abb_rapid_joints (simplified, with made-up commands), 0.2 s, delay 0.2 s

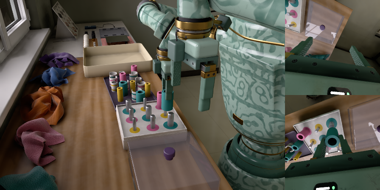R joints 123 16 -93 103 -108 107 -116, 463 -14 176, 0 -1 -100, 20 98 0, 38. L joints 141 41 -99 91 163 -130 98, 528 229 309, 0 0 -100, 0 100 0, 110. Torso joints 182. Base. Camera 774 638 552, -29 -83 -47, -94 34 -2
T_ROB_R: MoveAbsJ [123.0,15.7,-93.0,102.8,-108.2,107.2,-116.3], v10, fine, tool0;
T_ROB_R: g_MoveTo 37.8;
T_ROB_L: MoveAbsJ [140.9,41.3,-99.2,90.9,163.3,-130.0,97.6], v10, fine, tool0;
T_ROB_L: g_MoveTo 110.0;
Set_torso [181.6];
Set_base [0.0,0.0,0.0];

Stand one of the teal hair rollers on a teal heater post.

T_ROB_R: MoveAbsJ [121.2,15.7,-93.1,106.2,-109.4,105.7,-112.2], v80, fine, tool0;
T_ROB_R: g_MoveTo 31.8;
Set_base [0.0,0.1,0.0];
